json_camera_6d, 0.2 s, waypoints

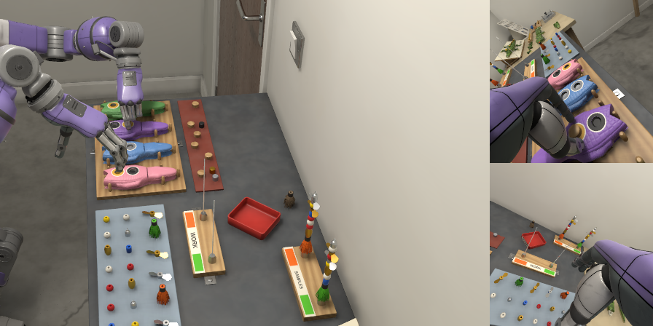R -289 -15 1207, -6 76 65, 100 9 -2, 96, tips 15 -12 123, 21 106 124, 4 106 125, -13 107 122. L -309 -113 1697, -6 76 64, -20 -64 74, 17, tips 15 -25 125, 15 -69 126, 7 -44 66, -10 -42 60. Base. Camera 1088, 6 -76 -65
{"right": {"position": [-0.289, -0.015, 1.207], "rotation": [0.068, -0.644, 0.762, 0.996, 0.086, -0.016], "gripper": 0.096, "thumb": [0.015, -0.012, 0.123], "index": [0.021, 0.106, 0.124], "middle": [0.004, 0.106, 0.125], "ring": [-0.013, 0.107, 0.122]}, "left": {"position": [-0.309, -0.113, 1.697], "rotation": [-0.979, 0.083, -0.186, -0.196, -0.641, 0.743], "gripper": 0.017, "thumb": [0.015, -0.025, 0.125], "index": [0.015, -0.069, 0.126], "middle": [0.007, -0.044, 0.066], "ring": [-0.010, -0.042, 0.060]}, "base": [0.000, 0.000, 0.000]}

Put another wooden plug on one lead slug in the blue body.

{"right": {"position": [-0.289, -0.015, 1.207], "rotation": [0.068, -0.644, 0.762, 0.996, 0.086, -0.016], "gripper": 0.096, "thumb": [0.015, -0.012, 0.123], "index": [0.021, 0.106, 0.124], "middle": [0.004, 0.106, 0.125], "ring": [-0.013, 0.107, 0.122]}, "left": {"position": [-0.309, -0.113, 1.697], "rotation": [-0.979, 0.083, -0.186, -0.196, -0.641, 0.743], "gripper": 0.017, "thumb": [0.015, -0.025, 0.125], "index": [0.015, -0.069, 0.126], "middle": [0.007, -0.041, 0.071], "ring": [-0.010, -0.041, 0.065]}, "base": [0.000, 0.000, 0.000]}
